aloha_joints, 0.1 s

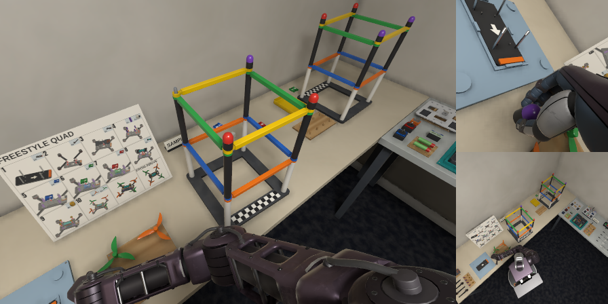R joints 39 -8 -91 74 12 -57 51, 361 240 805, 0 0 -100, 71 70 0, 15, tips 13 23 104, 20 50 105, 5 52 105, -8 33 52, -17 33 47. Torso joints 760. Base. Head -23 47. Camera 124 -31 1481, 63 -26 -73, -39 -92 0
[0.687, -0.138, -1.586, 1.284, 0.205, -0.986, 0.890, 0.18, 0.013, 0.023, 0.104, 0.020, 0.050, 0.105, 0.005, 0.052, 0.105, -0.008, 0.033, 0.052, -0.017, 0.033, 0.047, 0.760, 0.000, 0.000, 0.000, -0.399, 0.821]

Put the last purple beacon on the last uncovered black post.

[0.739, -0.105, -1.545, 1.442, 0.251, -1.123, 0.885, 0.00, 0.014, 0.034, 0.102, 0.019, 0.045, 0.103, 0.005, 0.047, 0.103, -0.008, 0.033, 0.050, -0.017, 0.033, 0.046, 0.760, 0.000, 0.000, 0.000, -0.399, 0.823]
